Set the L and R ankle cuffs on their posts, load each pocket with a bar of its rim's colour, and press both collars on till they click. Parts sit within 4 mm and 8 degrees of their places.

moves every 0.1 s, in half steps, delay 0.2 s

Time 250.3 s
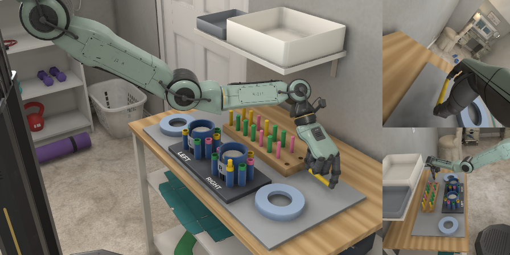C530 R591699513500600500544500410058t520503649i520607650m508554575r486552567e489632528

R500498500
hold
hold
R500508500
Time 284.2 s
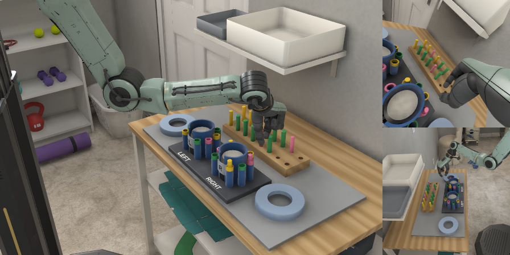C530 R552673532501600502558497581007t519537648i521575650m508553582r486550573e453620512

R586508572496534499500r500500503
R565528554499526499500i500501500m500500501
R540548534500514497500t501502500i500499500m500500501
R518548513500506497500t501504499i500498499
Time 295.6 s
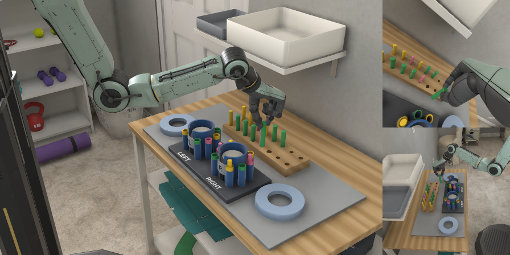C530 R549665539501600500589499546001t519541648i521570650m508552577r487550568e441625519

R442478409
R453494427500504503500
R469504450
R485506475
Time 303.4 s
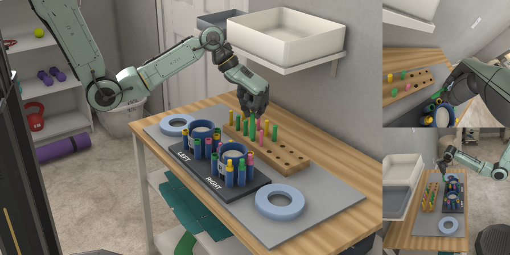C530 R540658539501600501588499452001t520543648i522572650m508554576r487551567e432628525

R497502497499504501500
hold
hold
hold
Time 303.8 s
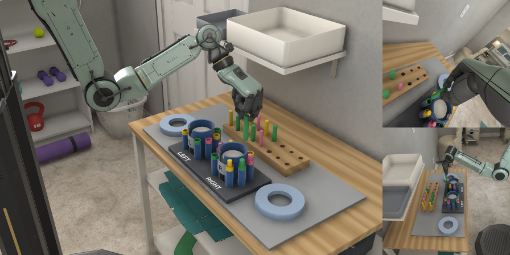C530 R536658536500600500580500439001t520543648i522572650m508554576r487551567e431628526

R489518506497500497500
R481534509496500496500
R485536508497498497500
R494528503
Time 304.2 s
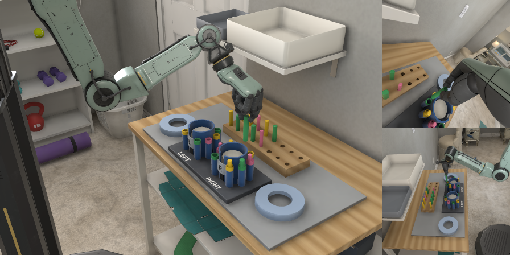C530 R535659537501600499579499439001t520543648i522572650m508554576r487551567e430628526

R500530500
R501538499
R500552500
R499562501
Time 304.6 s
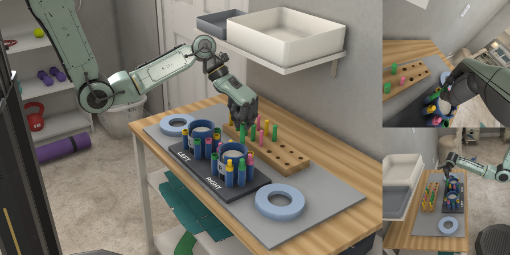C530 R533667538502600498580497440001t520543648i522572650m508554576r487551567e427629525

R499558501
R500546500
R499524499
R499506499
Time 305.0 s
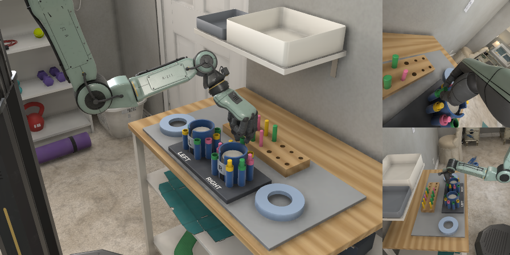C530 R533680538502600498580497440001t520543648i522572650m508554576r487551567e425629524

hold
hold
R500500500t501506498i501494498
R500502500t500501500i500499500
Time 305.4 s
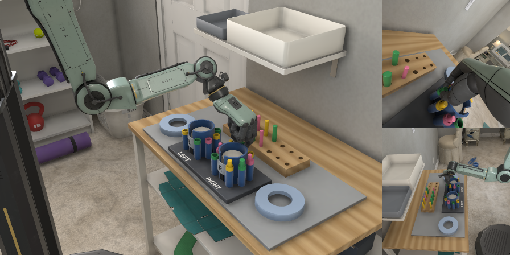C530 R533683538502600498580497440001t520543648i522572650m508554576r487551567e425629524

Rt500499500i500501500
R500498500
R500482500t500499500i500501500
R503464503500498500500t500501500i500499500
R510454512500484500500t500498500i499502500
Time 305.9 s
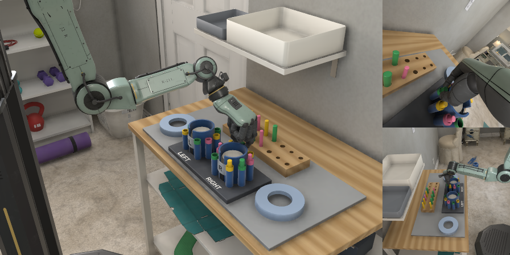C530 R533683538502600498580497440003t520541649i522574650m508554576r487551567e425629524

R518454525500468500500t500496500m500499503r500499504
R526474534499456501500t500495500m500500505r500499506
R532494540500448503500m500497507r500497508
R536502544500444503500m500500508r500499507
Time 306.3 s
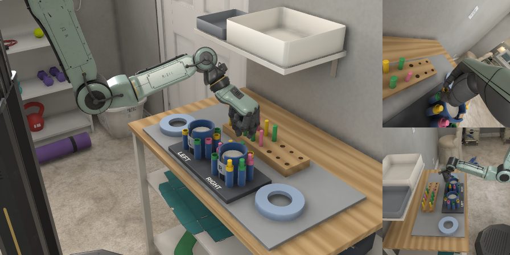C530 R536674541502600498587497450006t519539649i521575650m508553576r487550568e425629524

R536504544501442501500r500499506
R533506544501442501500m500501505
R533504544503442500500r500500502
R535506542503442500500m500500503
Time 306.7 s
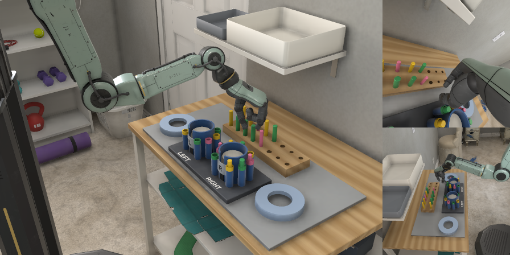C530 R543673550501600498600499490009t519536649i521576650m508552585r487548577e430628525

R535512542501446501500
R527530536501456501500
R520546526503466500500t500501500i500499500
R509546514503482500500t500503499i500497499
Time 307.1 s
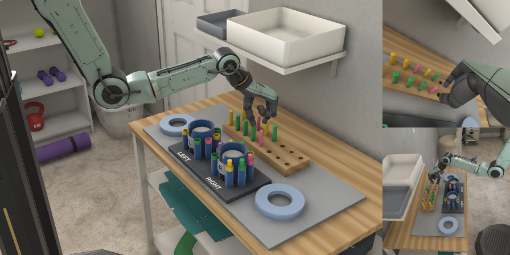C530 R550675560500600498594500533009t519536649i521576650m508552589r487548579e440625526

R503534503t501507498i501493498m500500498r500500498
R499528499t500501500i500499500m500500501r500500501
R499524499t500503500i500497500m500500499r500500499
R499516499t500506499i501494499m500500496r500500497
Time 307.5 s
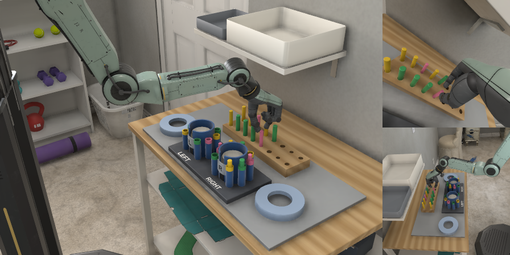C530 R553684563500600499588500548004t520539648i521573649m508552589r487548579e445623526

Rt500498501i500502501m500500501r500500501
Rr500500502
R499500501t500495501i499506501m500500503
Ri500502500
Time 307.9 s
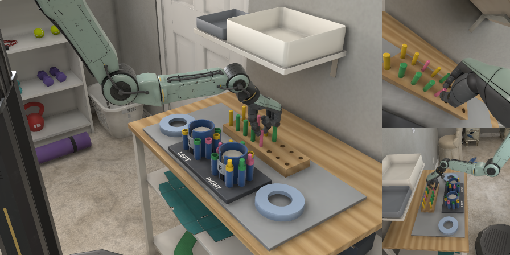C530 R553687563500600500588500547001t520542648i522570649m508552586r487548577e445624526

Rt500499500
Rt500503500i500498500
Rt500506500i500495500
R500502500
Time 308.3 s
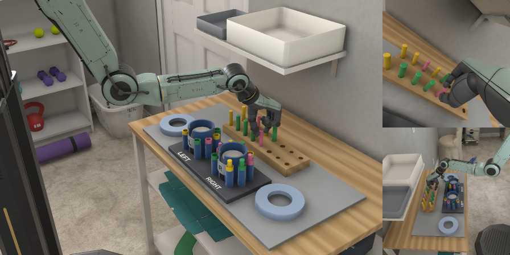C530 R553687563500600500588500547007t520537649i521575650m508552590r487548580e445624526

Rt500505500i501495500
Rt500502500i501495500
Rt500504499i500496499r500500499
Rt501509497i501492497m500500497r500500497
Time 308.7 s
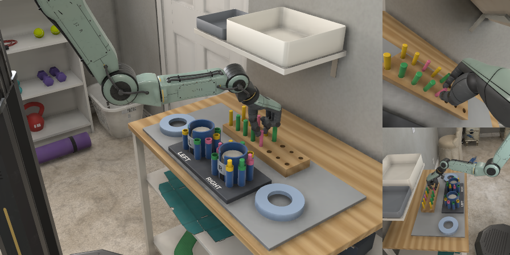C530 R553688563500600500588500547000t520542649i521571650m508552590r487548580e445624526

Rt502513495i502489495m500499496r500500496
Rt501512496
R500494500t501512496i502487496m500500496r500500496
R500484500m500500496
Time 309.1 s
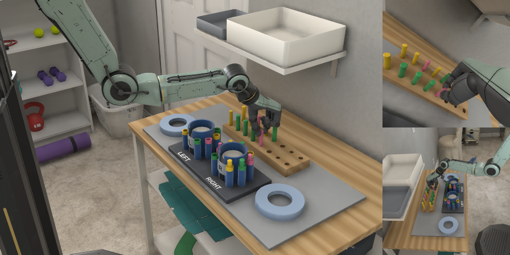C530 R553688563500600500588500547000t520544648i522569650m508552587r487548577e445624526

R500462500m500500496r500500497
R496442499m500500496r500501497
R477436495
R454440488500502503500i502488496m500500496r500501497
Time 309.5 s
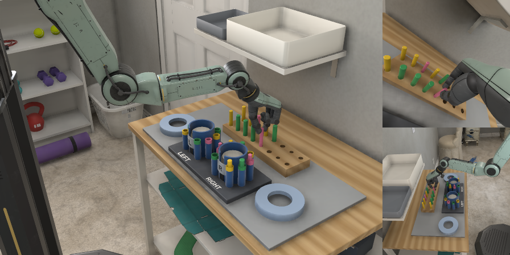C530 R553684563501600500588500547000t519544648i522569650m508552582r487548573e444624526

R431444483500504503500
R414444479500504500500t503512497m500501497r500501497
R404446478500504500500
R401450478500506503500
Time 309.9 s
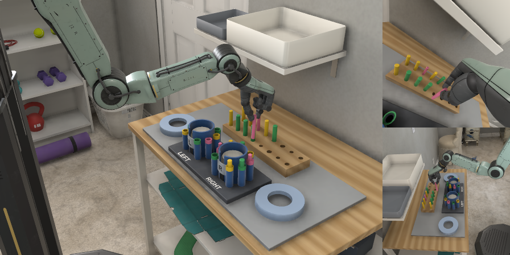C530 R544670561500600500589500546000t519544648i522569650m508552578r487550570e436627524

R400462476500506503500m500501499r500502499
R401474475499506501500
R420488481
R446498488500502503500
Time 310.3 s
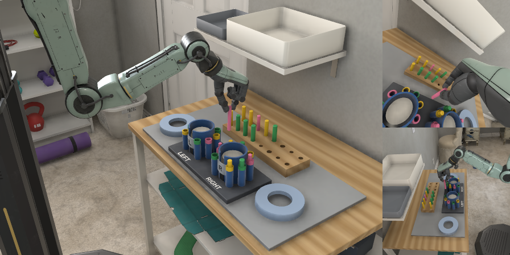C530 R522659556501600501591499542000t520544649i522569650m508553576r487551567e417631520

R474504496
hold
R501500499499500501500
hold
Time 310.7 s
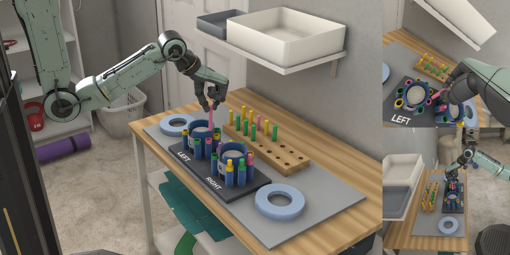C530 R509658553501600501592499540000t520544649i522569650m508554576r487552567e405631517

hold
R499500501
hold
hold
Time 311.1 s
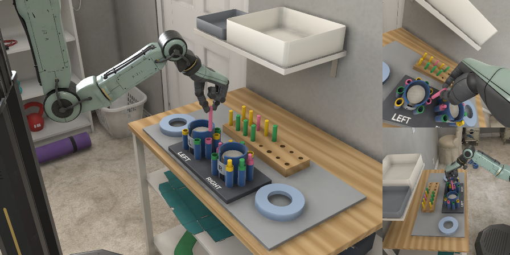C530 R509658553500600500592500540000t520544649i522569650m508554576r487552567e406631517

R493518496500500497500
R484534494501500493500
R486536495
R494528497
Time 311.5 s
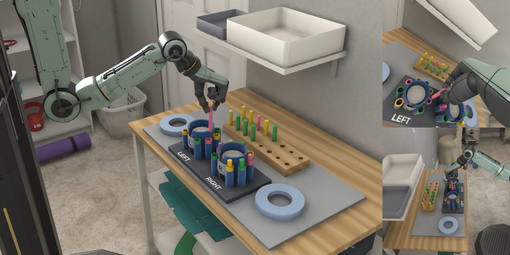C530 R509659553501600500592499540000t520544649i522569650m508554576r487552567e404631517

R500530500
R501540501
R500554500
R499564499
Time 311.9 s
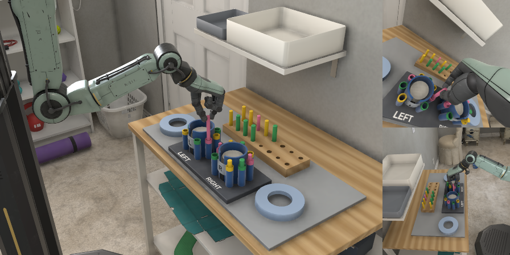C530 R507667552503600500592497540000t520544649i522569650m508554576r487552567e399631516

R499558499
R500544500
R500524500
hold
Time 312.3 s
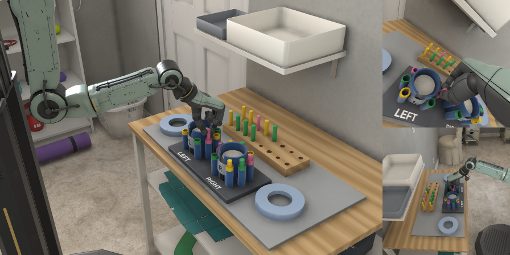C530 R507680552503600500592497540000t520544649i522569650m508554576r487552567e397630515

hold
R500502500t502509497i501491497
Rt501503499i500497499
Rt500499500i500501500
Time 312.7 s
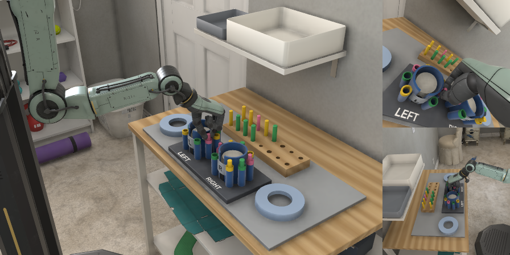C530 R507683552503600500592497540000t520544649i522569650m508554576r487552567e396630515

R500500500
R500482500t500499500i500501500
R504464501t500501500i500499500
R524452509500498500500t500498500i500501500
R549454518500496500500t500495500i499505500m500499503r500498504
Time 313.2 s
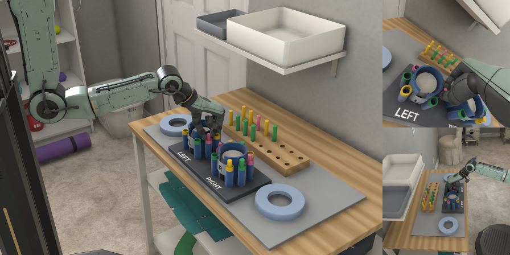C530 R507681552503600500592497540001t520542649i522571650m508554576r487552567e396630515

R579474526499494501500t500492500i499508500m500500505r500497507
R602496533499492501500t500493500m500497507r500497508
R611504536500492503500t500496500i499504500m500499508r500498507
R609504534501492501500m500501505r500499506
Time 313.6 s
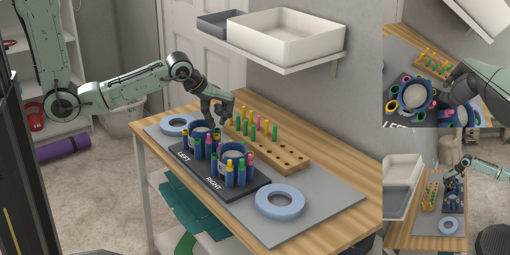C530 R518673556503600500591497542007t519538649i521575650m508553578r487550571e408631518

R608502536500492500500m499501505
R606502535500494500500
R602504533500494500500m500500503
R598506532500494500500m500500502
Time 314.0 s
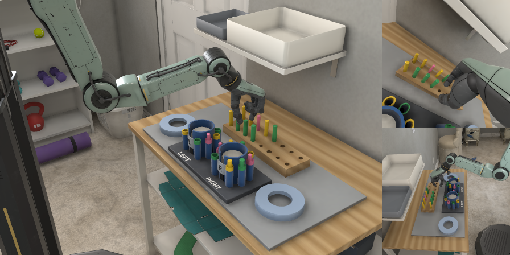C530 R542674563501600500588499548013t519534649i520579650m508553586r487548579e434627524

R575520525501494499500
R550542516t500501500i500498500
R523548507t500503499i500496499
R506538503t500501500i500498500
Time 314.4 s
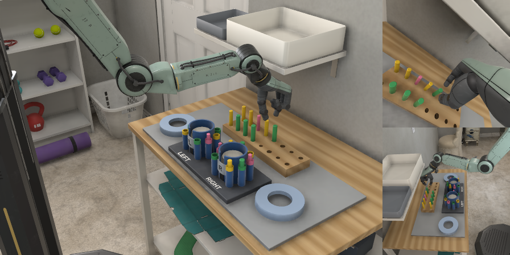C530 R563676570499600500585501552013t519534649i520579650m508552589r487548579e456618530

R499532499t500501500i500499500
R499528499
R499518499500500500500
R500506500
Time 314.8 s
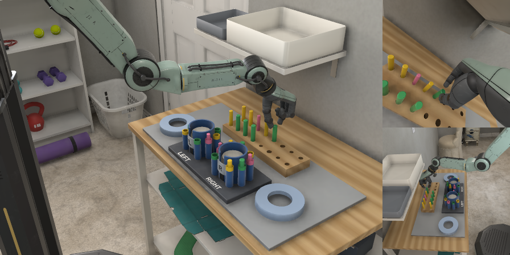C530 R566685571500600500585500552010t519535649i521577650m508552589r487548579e460615531

hold
hold
R499502499t500502500i500497500
Rt500504500i501494500
R500502500t500504500
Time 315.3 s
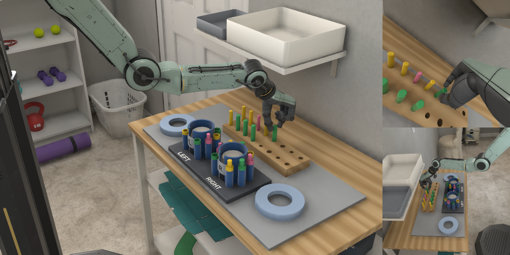C530 R566687571500600500585500552010t519536649i521577650m508552589r487548579e460615531

R500502500t500504500i501494500
Rt500504500i500498500
Rt500503499i500495498
Rt500508497i501491496m500500497r500501497
